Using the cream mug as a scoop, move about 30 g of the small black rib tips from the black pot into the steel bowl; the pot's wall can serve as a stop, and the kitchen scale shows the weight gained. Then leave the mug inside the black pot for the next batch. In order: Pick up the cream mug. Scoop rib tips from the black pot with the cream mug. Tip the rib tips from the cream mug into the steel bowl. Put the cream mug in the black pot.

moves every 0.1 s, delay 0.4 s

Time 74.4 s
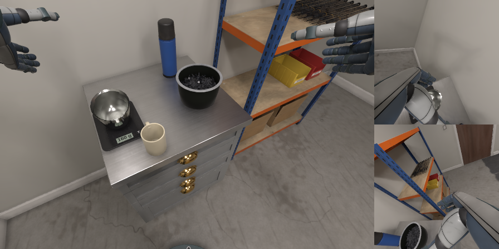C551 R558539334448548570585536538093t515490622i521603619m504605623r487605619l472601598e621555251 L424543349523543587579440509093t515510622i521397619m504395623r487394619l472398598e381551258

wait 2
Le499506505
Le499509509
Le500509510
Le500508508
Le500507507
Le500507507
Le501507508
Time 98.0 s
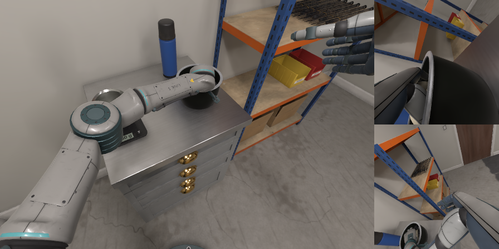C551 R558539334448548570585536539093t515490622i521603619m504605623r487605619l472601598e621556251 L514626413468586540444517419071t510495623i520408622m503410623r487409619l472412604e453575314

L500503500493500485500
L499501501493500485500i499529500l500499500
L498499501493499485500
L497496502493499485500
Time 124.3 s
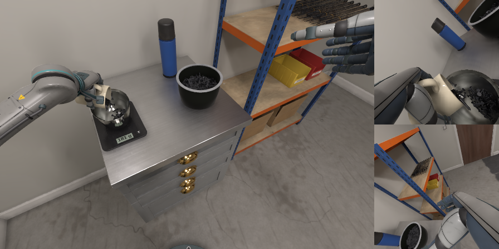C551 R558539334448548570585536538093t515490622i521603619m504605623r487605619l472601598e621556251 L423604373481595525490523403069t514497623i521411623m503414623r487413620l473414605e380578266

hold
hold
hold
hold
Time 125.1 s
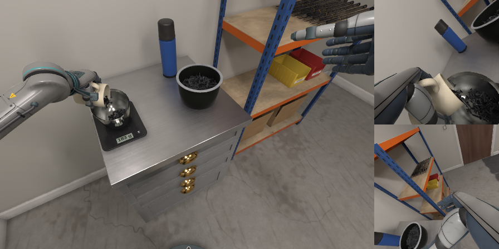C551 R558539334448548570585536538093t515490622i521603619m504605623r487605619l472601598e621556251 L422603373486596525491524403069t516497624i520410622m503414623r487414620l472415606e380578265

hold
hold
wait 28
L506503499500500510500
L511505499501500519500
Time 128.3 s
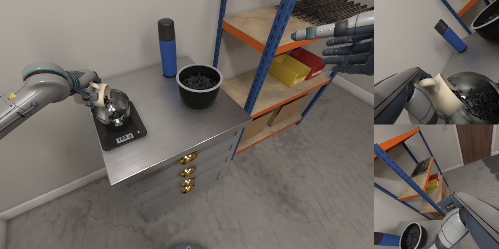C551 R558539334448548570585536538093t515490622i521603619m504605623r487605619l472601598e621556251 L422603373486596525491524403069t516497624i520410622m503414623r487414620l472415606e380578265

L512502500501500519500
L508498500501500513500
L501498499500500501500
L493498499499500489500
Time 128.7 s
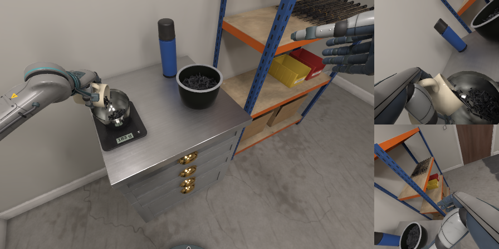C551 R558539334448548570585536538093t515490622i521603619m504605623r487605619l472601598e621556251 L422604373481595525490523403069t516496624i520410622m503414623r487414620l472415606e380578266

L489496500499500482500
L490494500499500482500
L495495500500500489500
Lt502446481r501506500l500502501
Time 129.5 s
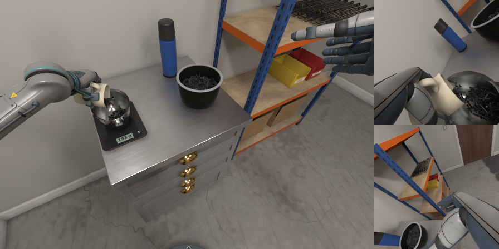C551 R558539334448548570585536538093t515490622i521603619m504605623r487605619l472601598e621556251 L422603374486596525491524403069t516496624i520410622m503414623r487414620l472415606e380577265

hold
hold
hold
hold
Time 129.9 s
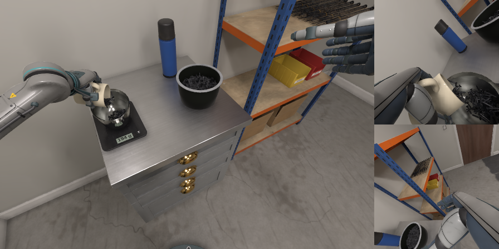C551 R558539334448548570585536538093t515490622i521603619m504605623r487605619l472601598e621556251 L422603373486596525491524403069t516496624i520410622m503414623r488414620l472415606e380577265

hold
hold
hold
hold
hold
hold
hold
hold
hold
hold
hold
hold
hold
hold
hold
hold
Lr500506500l501502501
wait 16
Lt501446481m501518497
hold
hold
hold
hold
hold
hold
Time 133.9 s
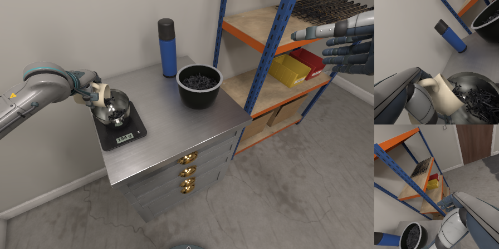C551 R558539334448548570585536538093t515490622i521603619m504605623r487605619l472601598e621556251 L422603373486596525491524403069t515497624i520411622m504414623r487414620l473415606e380577265

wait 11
L498497499500500496500
L495496500500500491500
L493495500499500487500
L493494499499500485500
L492493500499500482500t503446481i500528499l499502501
L493494500499500481500
L492494500499500480500
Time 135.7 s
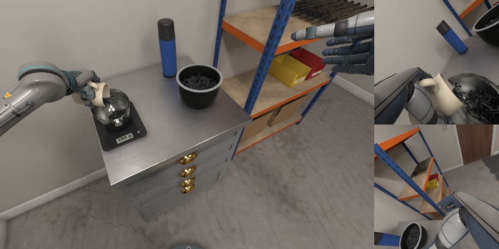C551 R558539334448548570585536538093t515490622i521603619m504605623r487605619l472601598e621556251 L421602373492597525493524403069t515497624i520411622m504414623r487414620l473415606e379577263

L493493500499500479500
L493492500499500478500
L494491499499500479500
L495489499499499481500
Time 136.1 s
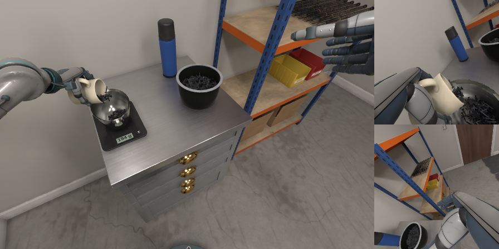C551 R558539334448548570585536538093t515490622i521603619m504605623r487605619l472601598e621556251 L419600374518596523499524403069t515497624i521411622m504414623r487414620l472415606e378575259

L497489500500500483500
L497490500500500485500
L497492500499500488500
L499495500500500493500
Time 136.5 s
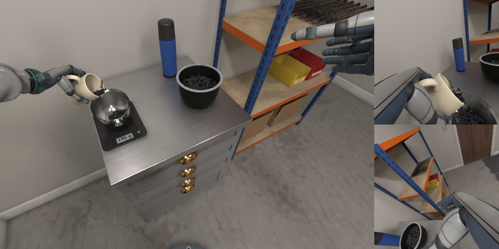C551 R558539334448548570585536538093t515490622i521603619m504605623r487605619l472601598e621556251 L417597374547585521506521402069t515497624i521411622m504414623r487413620l472415606e377575255

hold
hold
L500499499
hold
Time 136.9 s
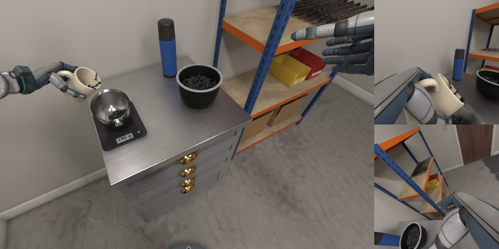C551 R558539334448548570585536538093t515490622i521603619m504605623r487605619l472601598e621556251 L416592374566572521511518402069t515497624i521411622m504414623r487413620l472415606e377574254

hold
hold
hold
Rr500498501
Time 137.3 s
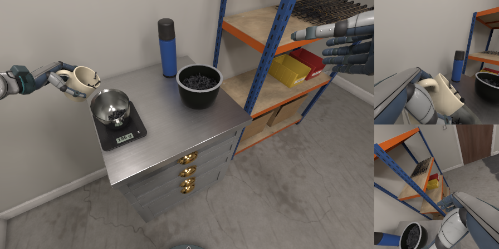C551 R558539334448548570585536538093t515490622i521603619m504605623r487605619l472601598e621556251 L417592374567571521511519402069t515497624i521411622m504414623r487413620l472415606e377574254

Ri501500500m501500500r500479503l500492504
Ri502500500m502500500r500454495l502470507
Rr503435471l507443493
Ri502500500r504449461l510441473
Rl508461470
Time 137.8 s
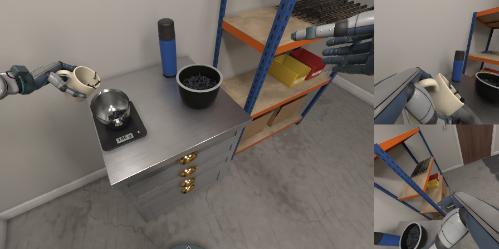C551 R558539334448548570585536538093t515490622i521603619m504605623r487604620l472601598e621556251 L417592374567571521511519402069t515497624i521411622m504414623r487413620l472415606e377574254

Rr502492484l505485476 Lt504446481r500506500l501502501
Rr500498496l502497492
R498500501500499499500t500507500i500494502m500493500r500497493l501499494
R490503506499495495500t500512500i500490503m500488500 L500500499499500497500
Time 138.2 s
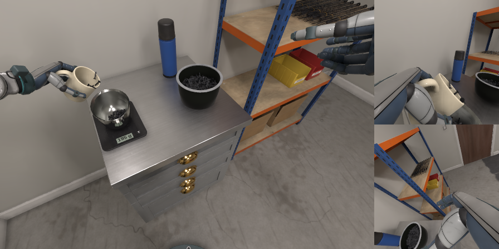C551 R558539334448548570585536538093t515490622i524603619m506605623r490537593l479540589e621556251 L417592374567571521511519402069t515497624i521411622m504414623r487413620l472415606e377574254

R482506512498490490500t500512500m500488500 L499500500499500494500
R474508517497487487500t500511500i500490502m500488500 L497501500500500491500
R469509519497484485500t500512500i500488501m500488500 L497501500500500490500
R464510521497482483500t500511500i500489501m500488500 L494501501499500490500
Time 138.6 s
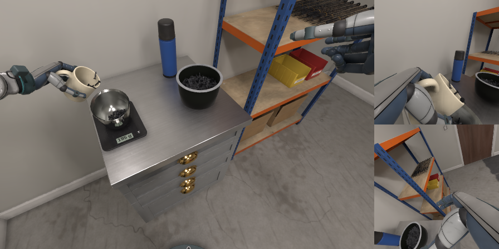C551 R557539335447549569585535540093t515493622i524601620m506602623r491532581l482533573e621555251 L417592374568571521511518402069t515497624i521411622m504414623r487413620l473415606e377574254

R462511522497481483500t500508500i500488500m501489500 L493500501499500490500
R460513522497480483500t500506500i500494500m501495500 L489501501500500491500
R459514522498480483500t500505500i500495500m500496500 L485501502500500493500
R458515521498480484500t500498500i500499500e476490531 L482500503500500495500
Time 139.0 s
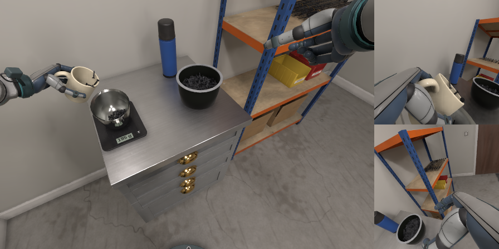C551 R545544342446563555580520556063t515508622i524586623m506586623r491531579l482533570e618549258 L416592374577561521514516402069t515497624i521411622m504414623r487413620l473415606e377575254

R456515521499480485500t500507498i499492499m500492498r500499497l501499499 L480499504500500497500
R455517521499479485500t500501500i500499500m500499500r500500499l501500500 L479499504499500497500
R455518519499479485500t500503500m500501500l500500501 L479500504499500497500e502507508
R454518517500480486500t501511498i500496500m500496499r500500498l501500500 L479500504500499497500e503507509
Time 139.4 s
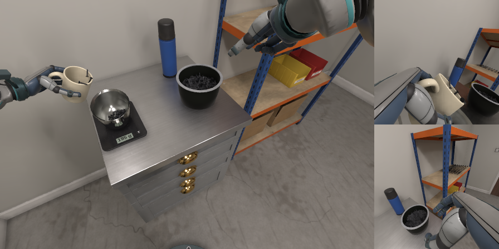C551 R528550351451579536563504578047t515516622i524578623m506578623r491531579l482533570e608541270 L411592375584551520515513402069t515497624i521411622m504414623r487413620l473415606e377575254

R454518516501480487500t499500500i500502500m500502500r500500499l500500501 L481500504500500498500e503505508
R453520515501480488500t500498500r500499500 L483499503500500498500e503504508
R455522514501481489500t499494501m500504501r500500501 L489500502t505446481l500502501
R454523513502481489500 L494499500
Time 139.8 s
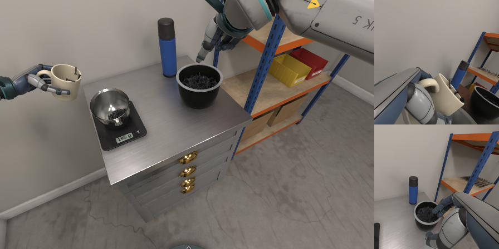C551 R508558359462590520535494594043t515518622i524576623m506576623r491531578l482532570e595537283 L402591377586547520516512402069t515497624i521411622m504414623r487413620l473415606e377576257

R454524510502481489500 L498499500500500500500
R455525508503482490500r500500499
R456526507504483492500
R457528506504483493500
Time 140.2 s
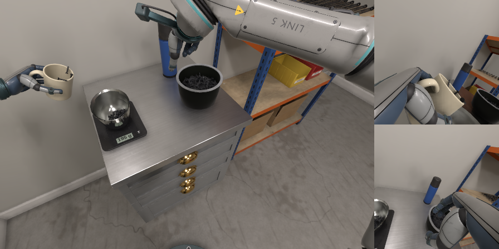C551 R488568365475596511503490599043t515519622i524577623m506577623r491531579l482532570e579537294 L395592378587545520517511402069t515497624i521411622m504414623r487413620l473415606e378579261

R457530505504483492500 L501498499
R459529503504485493500
R461529501504486494500
R464529501505487495500
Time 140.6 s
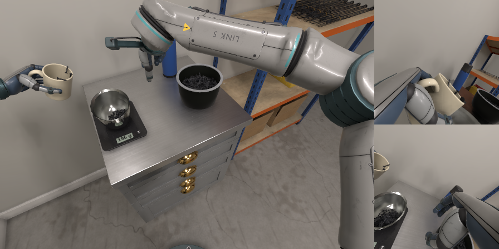C551 R469579369487599509475488596044t515518622i524577623m506577623r491531578l482532570e563540302 L395592378587544520517511402069t516496624i521411622m504414623r487414620l472415606e379579261

R467528500505488496500
R471525499504490497500
R474522499504491497500
R478519499504492498500
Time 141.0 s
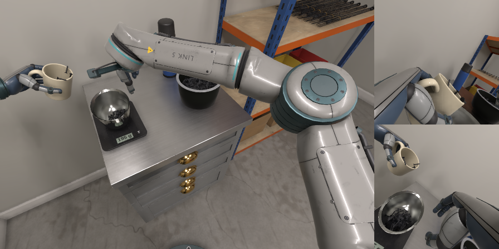C551 R451593370496599513451487586044t515518622i524577623m506577623r491531578l482532570e547547305 L395592378587544520517511402069t516496624i521411622m504414623r487414620l472415606e379579261

R483515499503494498500
R492508499
hold
hold
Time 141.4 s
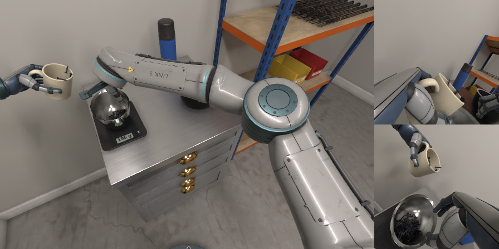C551 R438603370499598518438485577044t515518622i524577623m506577623r491531578l482532570e535555306 L395592378587544520517511402069t516496624i521411622m504414623r487414620l472415606e379579261

hold
hold
hold
L499499500
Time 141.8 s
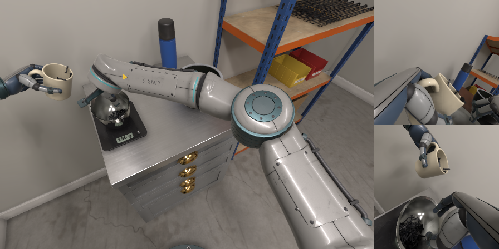C551 R435607370499598520435485574044t515518622i524577623m506577623r491531578l482532570e531558305 L395592378587544520517511402069t516496624i521411622m504414623r487414620l472415606e379579261

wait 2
R500501500 L500499500
R499508500
R498516501499500499500
R497523501e495515501
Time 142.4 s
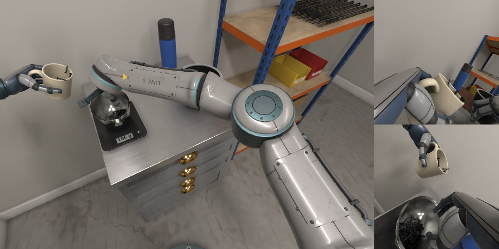C551 R435606370499598520435485574044t515518622i524577623m506577623r491531578l482532570e531558306 L395592378587544520517511402069t516496624i521410622m504414623r487414620l472415606e379579261

R497527501499500499500
R496528501498500499500
R496528501498500499500
R497524500499500499500
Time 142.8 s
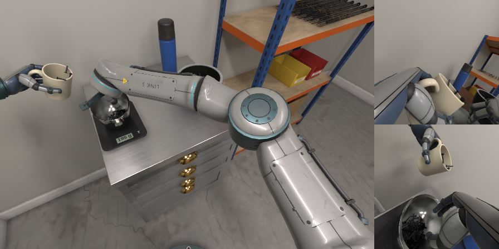C551 R434611370500598519435486575044t515518622i524577623m506577623r491531578l482532570e530559306 L395592378587544520517511402069t516496624i521410622m504414623r487414620l472415606e379579261

R498519500
R499511500500500499500
hold
hold
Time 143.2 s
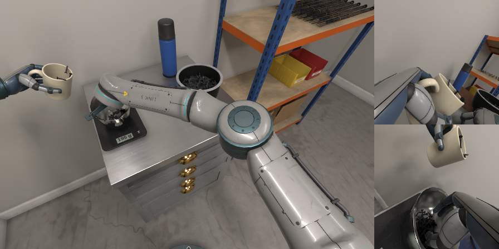C551 R433624370502599516435489575044t515518622i524577623m506577623r491531578l482532570e526567306 L395592378587544520517511402069t516496624i521410622m504414623r487414620l472415606e379579261

hold
hold
hold
R500502500
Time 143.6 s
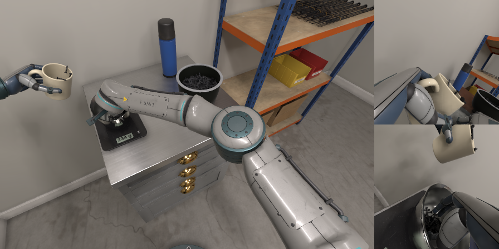C551 R432627370503599516435490575044t515518622i524577623m506577623r491531578l482532570e524570305 L395592378587544520517511402069t516496624i521410622m504414623r487414620l472415606e379579261

R500504500
R501505499
R501505500
R500505500
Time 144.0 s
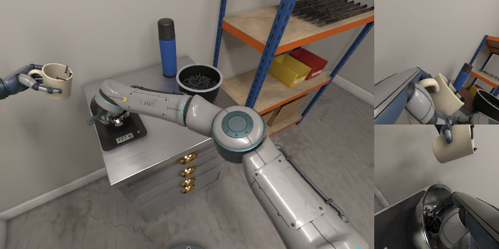C551 R432627370503599516435490575044t515518622i524577623m506577623r491531578l482532570e524570305 L395592378587544520517511402069t516496624i521410622m504414623r487414620l472415606e379579261

R500505500
R500505500
R500505500
R500505500t501500500
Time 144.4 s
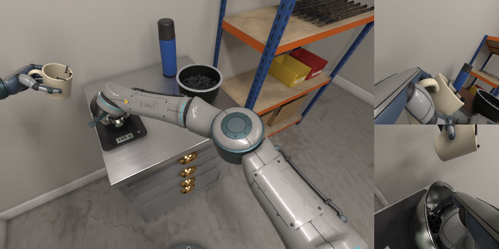C551 R432630370503599516435490575044t515518622i524577623m506577623r491531578l482532570e524571305 L395592378587544520517511402069t516496624i521410622m504414623r487414620l472415606e379579261

R501506500
R500506499
R500505499
R500500500
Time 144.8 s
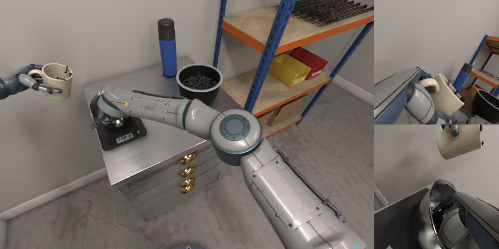C551 R432632371503599516435490575044t515518622i524577623m506577623r491531578l482532570e524572305 L395592378587544520517511402069t516496624i521410622m504414623r487414620l472415606e379579261

Rt501498501
hold
Rt500498501
Lt503446481i500529499
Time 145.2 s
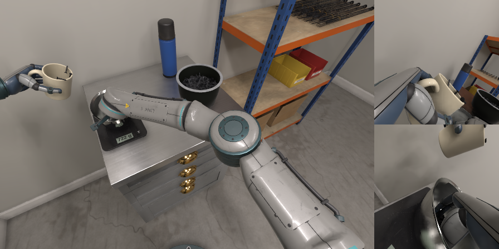C551 R432633371503599516435490575043t515519621i524577623m506577623r491531578l482532570e524573305 L395592378587544520517512402069t516496624i521411622m504414623r487414620l472415606e378579262

hold
hold
Rt500498500
hold
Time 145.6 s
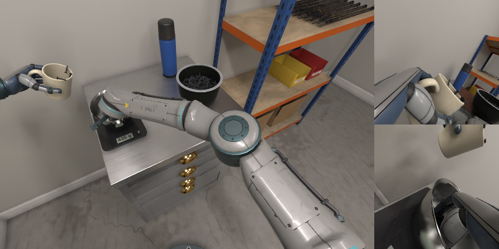C551 R432633371503599516435490575043t515519622i524577623m506577623r491531578l482532570e524573305 L395592378587544520517511402069t516496624i521411622m504414623r487414620l472415606e379579261

hold
Rt500498500
hold
hold
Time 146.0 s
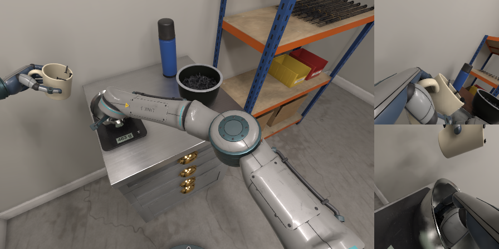C551 R432633371503599516435490575044t515518622i524577623m506577623r491531578l482532570e524573305 L395592378587544520517511402069t515496624i521411622m504414623r487414620l472415606e379579261

hold
hold
hold
hold
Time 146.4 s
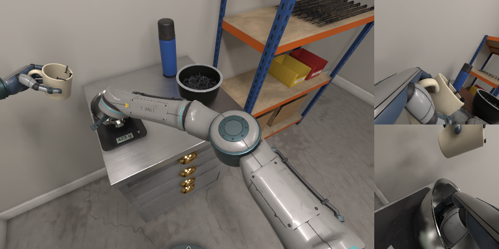C551 R432633371503599516435490575044t515518622i524577623m506577623r491531578l482532570e524573305 L395592378587544520517511402069t515496624i521411622m504414623r487414620l472415606e379579261

hold
hold
Rt500499500
hold
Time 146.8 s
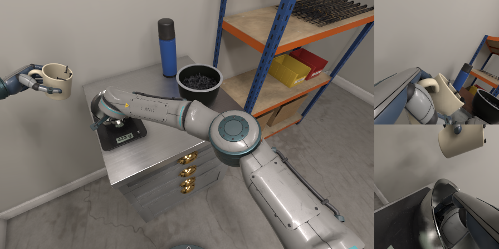C551 R432633371503599516435490575045t515517622i524577623m506577623r491531578l482532570e524573305 L395592378587544520517511402069t515496624i521411622m504414623r487414620l472415606e379579261

hold
Rt500500501
hold
hold
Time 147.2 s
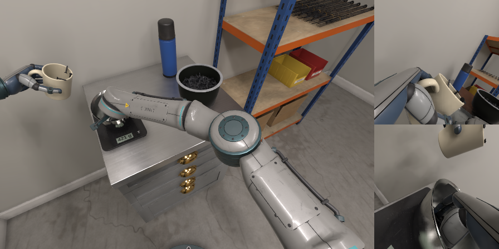C551 R432633371503599516435490575045t515517622i524577623m506577623r491531578l482532570e524573305 L395592378587544520517511402069t515496624i521411622m504414623r487414620l472415606e379579261

hold
hold
Rt500500499
hold
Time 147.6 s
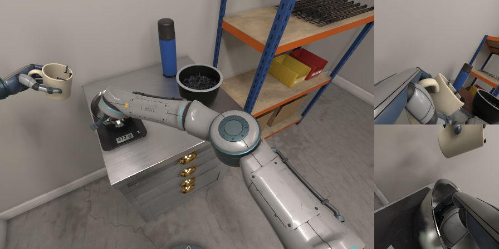C551 R432633371503599516435490575044t515518622i524577623m506577623r491531578l482532570e524573305 L395592378587544520517511402069t515496624i521411622m504414623r487414620l472415606e379579262

hold
hold
hold
hold
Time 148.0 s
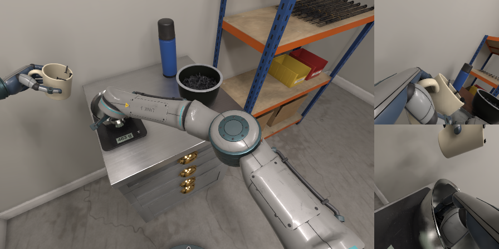C551 R432633371503599516435490575044t515518622i524577623m506577623r491531578l482532570e524572305 L395592378587544520517511402069t515496624i521411622m504414623r487414620l472415606e379579261

hold
hold
hold
Rt500499501
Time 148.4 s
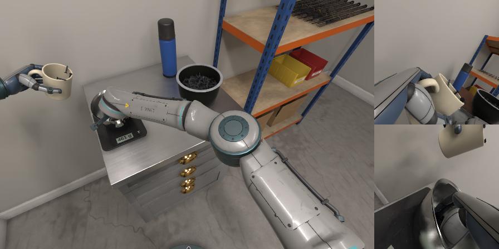C551 R432633371503599516435490575044t515518622i524577623m506577623r491531578l482532570e524573305 L395592378587544520517511402069t515496624i521411622m504414623r487414620l472415606e379579261

hold
hold
hold
hold
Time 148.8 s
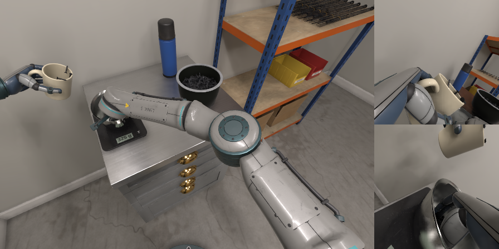C551 R432633371503599516435490575044t515518622i524577623m506577623r491531578l482532570e524573305 L395592378587544520517511402069t515496624i521411622m504414623r487414620l472415606e379579261

Rt501499500
hold
Rt500505500i500495500m500495500
R500500499
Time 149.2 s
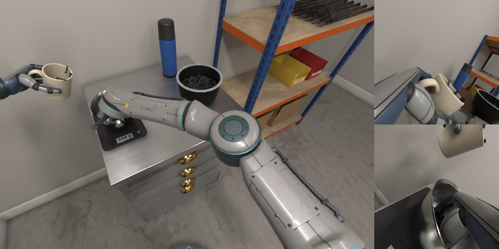C551 R432633371503599516435490575044t515518622i524577623m506577623r491531578l482532570e524573305 L395592378587544520517511402069t515496624i521411622m504414623r487414620l472415606e379579261

R500499499m500495500
Rt500504500i500496500m500495500
Rt500504500i500496500m500495500
Rt500505500i500496500m500495500
